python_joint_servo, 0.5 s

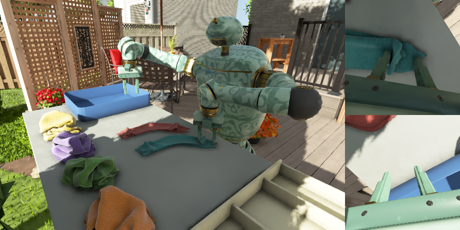R joints 133 51 -98 103 -114 120 -59, 532 -259 949, 0 0 -100, 94 -34 0, 46. L joints 115 44 -98 131 123 -102 152, 420 154 816, 0 0 -100, -56 83 0, 45. Torso joints 153. Base. Camera 975 620 1232, -58 -72 -39, -78 62 1
right.servo_j([2.315, 0.887, -1.719, 1.795, -1.983, 2.087, -1.033])
right.gripper.move(0.046)
left.servo_j([2.002, 0.772, -1.708, 2.293, 2.141, -1.774, 2.654])
left.gripper.move(0.045)
torso.move(0.153)
base.move(0.000, 0.000, 0.000)

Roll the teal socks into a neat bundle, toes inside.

right.servo_j([2.315, 0.886, -1.719, 1.794, -1.983, 2.087, -1.034])
left.servo_j([1.996, 0.759, -1.711, 2.279, 2.139, -1.772, 2.653])
left.gripper.move(0.035)
